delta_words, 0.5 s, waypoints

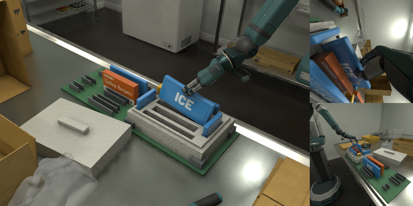R 133 563 819, -57 79 24, -61 -20 -77, 13, tips 16 33 124, 21 60 125, 5 61 126. Base. Camera 745, 1 60 80, 100 -2 0

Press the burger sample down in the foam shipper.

R left 9 down 19 near 5 tipaway 2 tipright 7 close 12t502522491i500486495m500492496 B500500500
